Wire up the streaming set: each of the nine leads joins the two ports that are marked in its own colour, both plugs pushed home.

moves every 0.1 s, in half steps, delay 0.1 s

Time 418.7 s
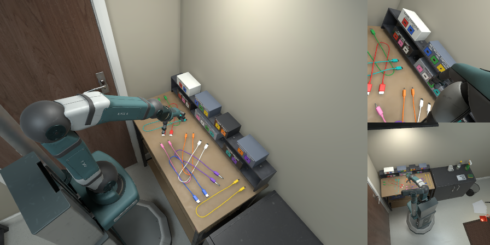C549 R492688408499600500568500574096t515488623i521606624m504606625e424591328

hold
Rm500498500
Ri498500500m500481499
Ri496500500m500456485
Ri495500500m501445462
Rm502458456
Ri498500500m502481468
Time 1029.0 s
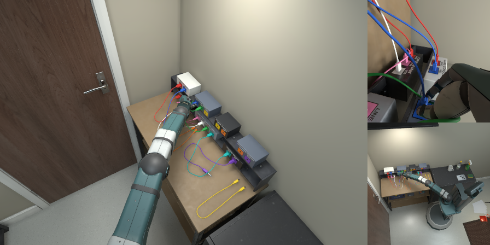C549 R519703462567556549448487585002t515535624i516558626m507545562e481649330

R500500497t503521492i504479491m500500502
R500500497500500500500t502505497i501495497m500499507
R500500497t501493500i499507499m500499507
R493500498t501491500i498508499m499499509
R485498494500498500500t501491501i498508500m500499504
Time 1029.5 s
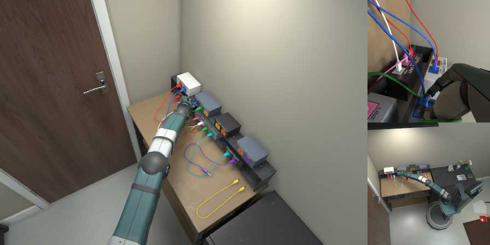C549 R519703461567556549448487585008t515531624i516564625m507544570e481648330

R478496487t500495500i499504500m500499504
R471494482500496500500t500499500m500500502
R466492475i500499500
R460492467500496500500
R458492464500496500500
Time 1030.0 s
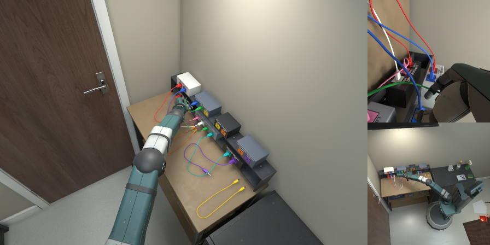C549 R509702454565556552445487583014t515526624i515567625m506543574e478636327

R454492462498494501500
R450494460498494501500
R454494462500494500500
R459494466500494500500
R476496481
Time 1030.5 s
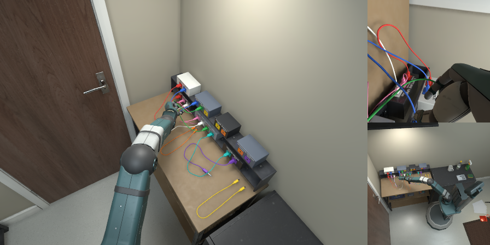C549 R498700445562556555441487580014t515526624i515567625m506543574e473623321

hold
R500502500
hold
hold
hold
R485502486498498501500t500502500i500498500
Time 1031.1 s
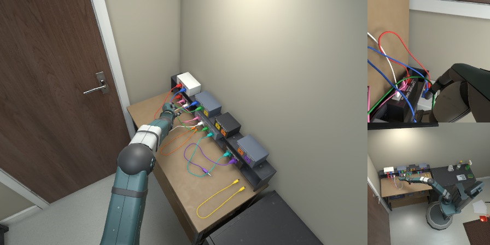C549 R497700444562556555441487580014t515526624i515567625m506543574e472623321

R470506470497496502500t500506499i501494499
R464510455494496502500t500501500i500499500
R468520444489498506500t501509498i501491498m500500499
R484534435483502508500t500498501i500502501m500500501
R499544426480506510500
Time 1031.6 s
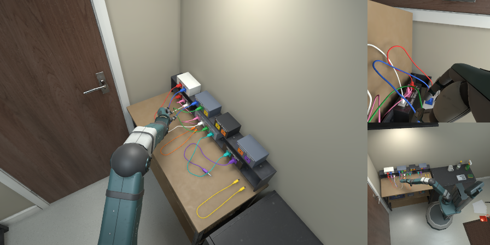C549 R489705431559563551440491580004t516533623i516561624m506543574e470615316

R515552429480508510500i499505501m500500501
R525556439482508509500t500498500
R528556454485508506500
R528552464491508504500
R526546471495506504500
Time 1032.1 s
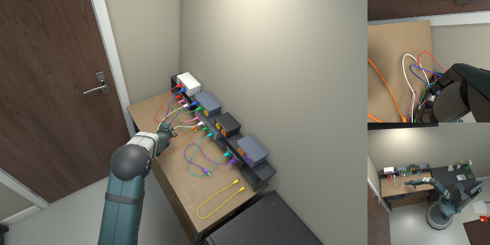C549 R495720416557573537447499585011t515528624i515565625m506543575e473614315

R520540477497506502500
R517532482
R515526486497502500500
R510514493
hold
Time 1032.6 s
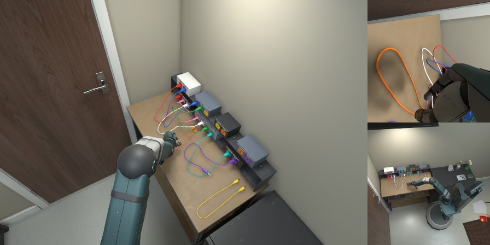C549 R499728411558574534449500586011t515528624i515565625m506543575e475617316

hold
R500524503
R501548504503500500500
R501552502
R500542500
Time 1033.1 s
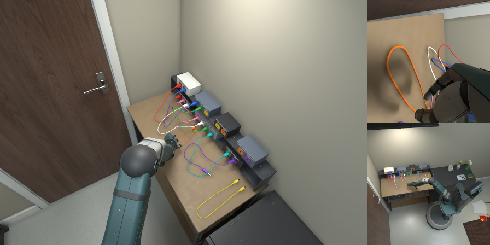C549 R499734412558574534450500586011t515528624i515565625m506543575e476622320

R500530500
R498520501
hold
R499502498
Rt500505500i500495500
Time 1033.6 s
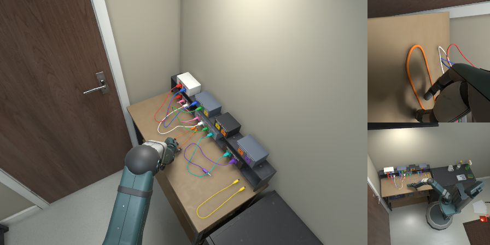C549 R499740412558574534450499586011t514528624i515565625m506543575e476626322

hold
Rt501505500i501494500
Rt501505500i501493500
Ri501493500
Rt500504500i501492499
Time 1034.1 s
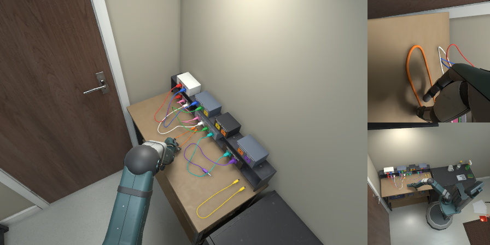C549 R499740412558574535450499586002t515535624i515560627m506543575e476626322

Rt500504500i501491499
R502502499t500504500
Rt500504500i501494499
Rt500505500
Rt500502499i501495498m500500499
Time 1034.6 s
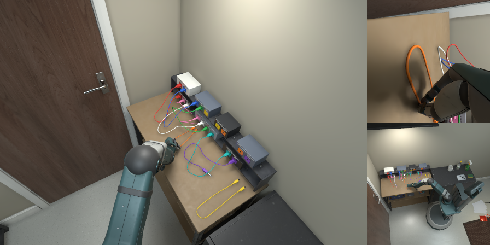C549 R499740412558574535450499586000t515540625i516553626m506543575e476626322

Rt501506498i502490497m500500498
Rt501509496i502486495m500500497
R499502498t501510496i502486495m500500497
R488502494498498501500m500500497
R476502488497496500500m500500497
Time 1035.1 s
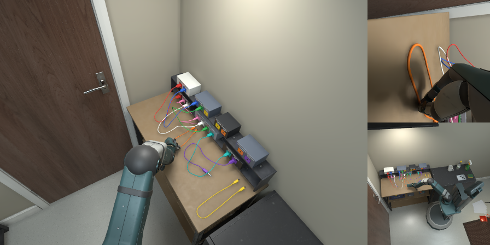C549 R498740411558574535449499586000t515540624i517550625m506543571e476625322

R462500483497494500500m500500497
R456500481500492500500m500500497
R451498482500492500500m500500497
R451498481500492500500t501510497i502490496m500500497
R451498481500492500500t501509498i502491497m500500497
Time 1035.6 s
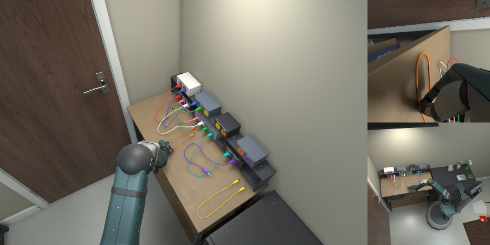C549 R487740407556574538443500582000t515540624i517549625m506544566e471622321

R450500480500492500500t501507499i501494498
R451498481500492500500t501507498m500501499
R451498481500492500500t501508498m500501501
R454500482500492500500t502508498
R458502484498492501500t502510497i501493497
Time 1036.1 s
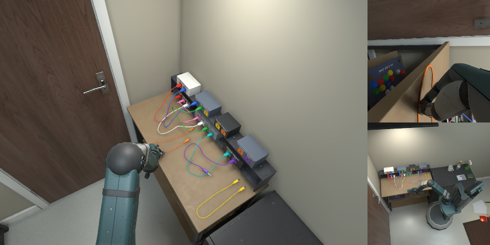C549 R473740401552574543437500577000t513539625i517548625m506544565e465619319

R466502488498494501500t502511497i501492497
R476502491500496500500t502509497i501493497m500500499
R486502495t502508498i501494498m500499500
Rm500500501
Ri501493498
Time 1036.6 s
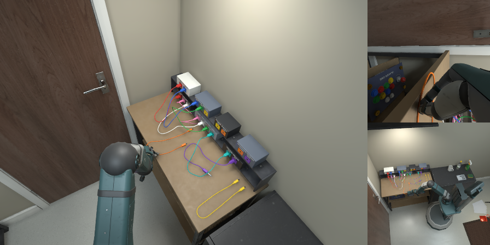C549 R469740399551574544435500576000t513539625i517549625m506544565e462618319

R497500500500500500500t503509497i502492497
Rt503510497i502491497m500500499
Rm500500498
R500502500t502508498i500493497m500500499
Rt502509497i500492497
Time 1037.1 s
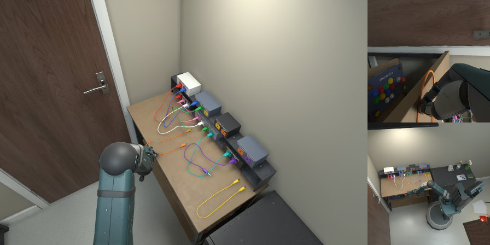C549 R468740399551574544434500575000t513539625i518548625m506544565e462618319

Rt503511497i501492497
Rt503512496i502491496m500500499
Rt503511497i502492497
Rt503512496i501490496
Rt503512496m500500499
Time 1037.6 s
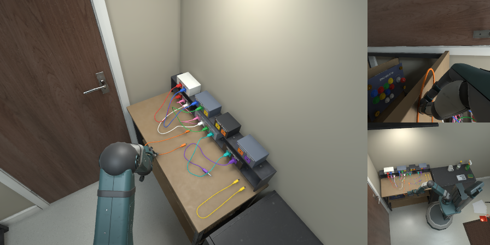C549 R468740399551574544434500575000t513540625i518549625m507544564e462618319

Rt503513496i501488495
hold
Rt503510497i501491497
Rt503500499i500503500m500499505
Rt503490500i498518502m500501507
Rt503488500i498521502m500499510
Rt501489500i498522500m500500506
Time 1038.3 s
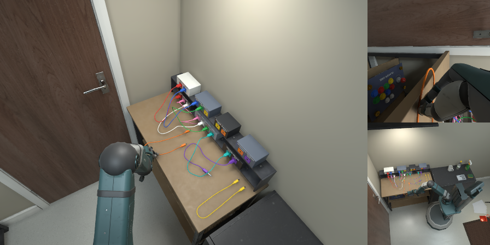C549 R468740399551574544434500575000t515535625i516555626m507544569e462618319

Ri499512498m500499504
hold
Ri500498500
R500496500
R500492500i500496501
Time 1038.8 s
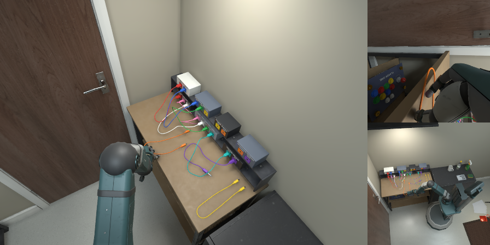C549 R468740399551574544434500575016t515526625i515570625m507543574e462618319

R503482500
R507472502
R514460505500502500500
R523448508502504499500
R542444513503506498500
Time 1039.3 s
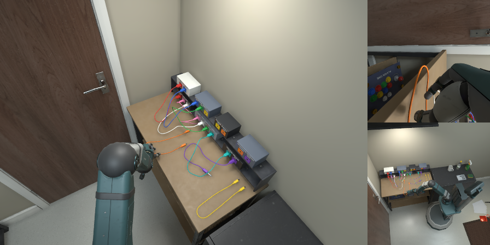C549 R470732400551574544435500576014t515526625i515568626m507543574e463612314

R565450524502510496500
R580464530502510496500
R585476534504512495500
R581488532504510495500
R574498529504510495500
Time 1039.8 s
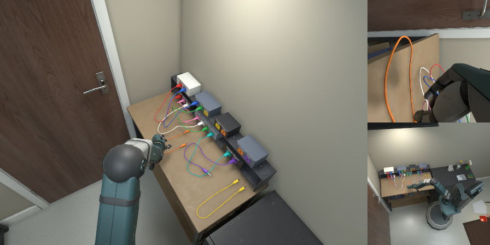C549 R489722407558571541442500582014t515526625i515568626m507543574e471611313

R564510525502508496500
R551518522502506496500
R536526515
R523528510502504499500
R514520505
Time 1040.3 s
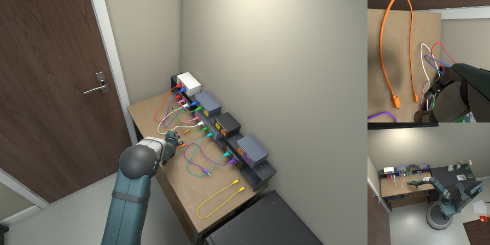C549 R503726413562568538447501585014t515526625i515568626m507543574e476619317

R506508501
hold
hold
R500504500t500501500
R500526500502498496500
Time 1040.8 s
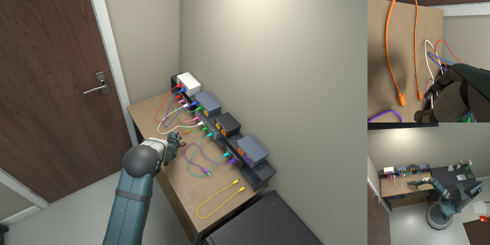C549 R504729414563568538448500585014t515526625i515568626m507543574e477620318

R500548500504496492500
R500550500505496494500
R500542500
R502530499
R500520500
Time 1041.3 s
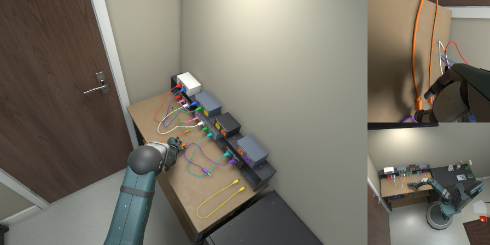C549 R504740414564565541446500584014t515527625i515567626m507543574e478628323

R500510500
hold
Rt502506500i501493500
hold
Rt502506500i501493500
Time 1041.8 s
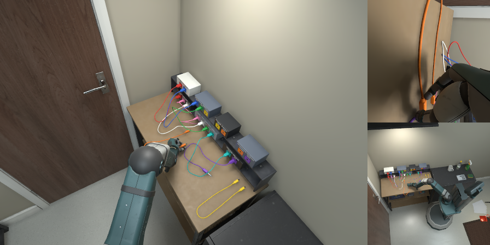C549 R505740414564564541446500584009t514530625i516563626m507543574e478629323

Rt501506499i500492499
Rt500505500i500492500
Rt500505500i501492499
Rt501500500i501496499
Rt501507497i502490496m500500499
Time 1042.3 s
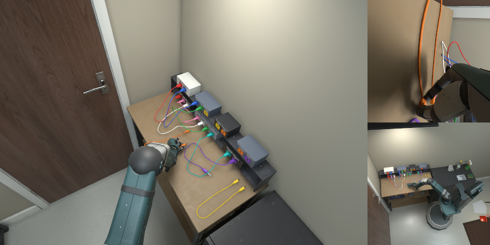C549 R504740414564564542446499584001t515534625i516558627m507543574e478629323

Rt502514494i503484493m500500497
Rt502519493i504480492
Rm500500497
Rm500500497
R498510497497500500500t503516494m500500497
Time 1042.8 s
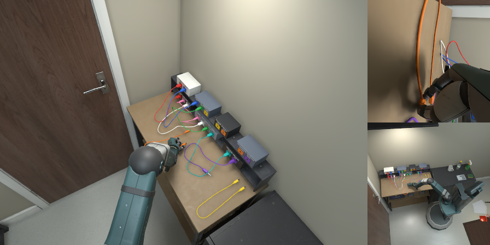C549 R505739414564564542446499584000t514536624i521556626m507543570e478629323

Rm500500497
R498512494
R498508494t506516495m500500497
R500494493
R502474493t506515495i498482492m500500497
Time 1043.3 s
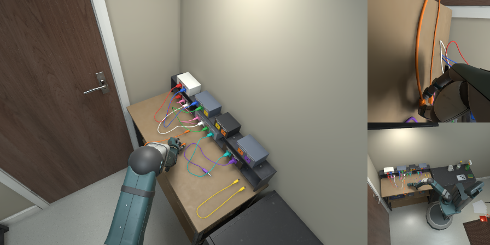C549 R504739414564564542446500584000t514536624i522556626m507543566e478628323

R510448490497502500500t506512496i497485494m500501497
R520432483500504500500t506507498i497490496
R532424473500506500500t504506498i500493497
R543420468499508498500t501508498
R556422465499510498500i501493498
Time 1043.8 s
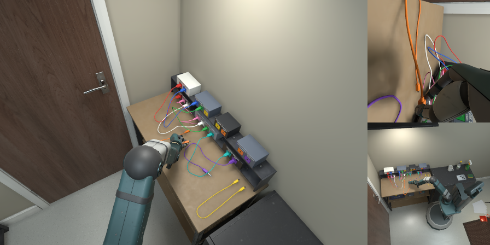C549 R511721408567564539450500586001t519534624i516557625m507544563e479614313

R565426467499512498500t499509498
R573436471499512498500t499507498i501493498
R578446474499514498500
R578460484499512498500
R574474495500512497500t499507498
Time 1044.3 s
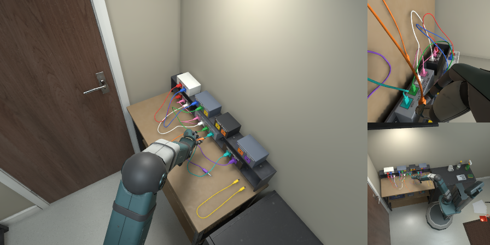C549 R530705401571563530460502591001t518535624i516557626m507544563e483605303

R566486505502510499500
R557496510500508500500t499508497i501492497
R542502513t500507498i501492498
R531504512500504500500
R518504507
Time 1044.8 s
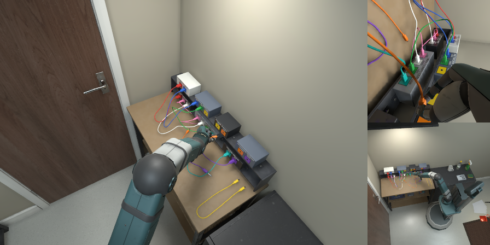C549 R544704403573563526466502594001t516535624i516557626m507544563e488609304

hold
R500500500
hold
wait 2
R501500502491494494500t500508497i501492497
R502500503483488490500t500509497
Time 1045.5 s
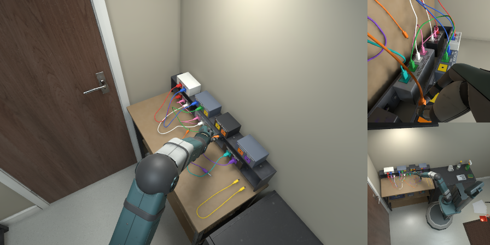C549 R545704404574563525464505593001t516534624i516557626m507544563e489609305

R504498505480488490500m500501500
R502498503478486491500
R502498503478486491500
R504498505480486490500
R504498505480486490500
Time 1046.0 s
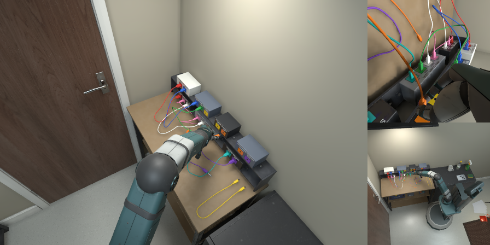C549 R546703405577560523454526585001t516535624i516557626m507545563e489610306

R504498505480486493500
R502498503480484493500
R502498503481484492500
hold
R501500502497498500500
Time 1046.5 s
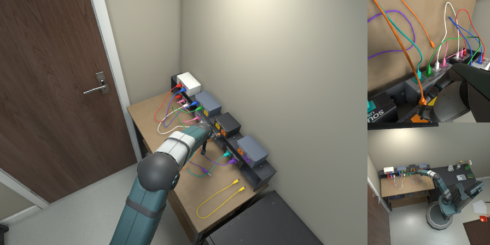C549 R546703406578558523447542573001t516535624i516557626m507545563e489612307

hold
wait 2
R502498499
R506498501498500501500
R507498502497502502500
R507500502497502502500
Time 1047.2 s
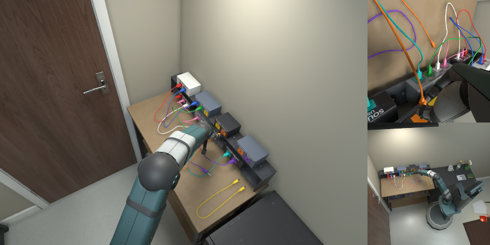C549 R547703406578559522447543573001t516535624i516557626m507545563e490612308

R507500502497502502500
R508498504
R508500504
R506500505t499508498i501491497
R506498505
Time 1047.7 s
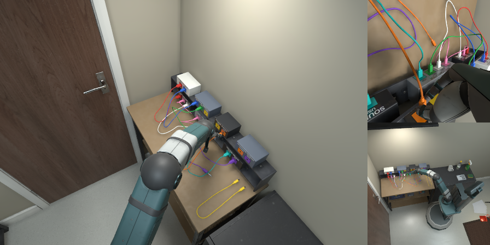C549 R549703407577560520447543573001t516535624i516557626m507545563e491614309

R508498504
R508500504499500498500t500509497i502490496
R508500504t500511497i502488496
R507500502500500500500t500513496i502487496
Rt500515495i503485495
